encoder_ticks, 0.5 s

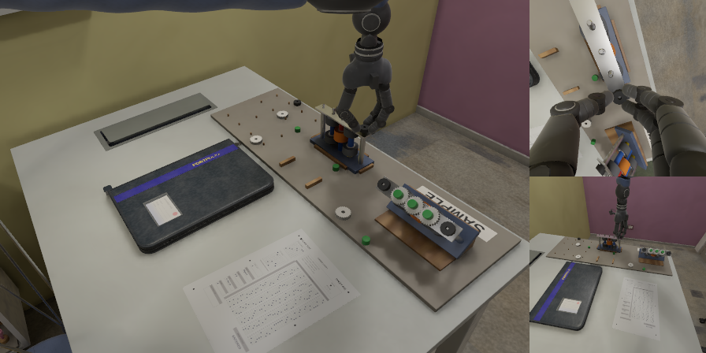R joints 80 79 -95 83 -74 -2 158, 628 -805 148, 1 -3 -100, 44 -90 3, 13, tips 0 -18 176, 15 16 177, -15 18 178. Torso joints 794. Base. Camera -230 -836 705, 72 25 -65, 27 -96 -7
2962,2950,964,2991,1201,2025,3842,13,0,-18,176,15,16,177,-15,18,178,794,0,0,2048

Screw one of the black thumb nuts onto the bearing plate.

2964,2956,967,2998,1204,2024,3665,18,0,-22,177,15,20,178,-15,21,179,794,0,0,2048
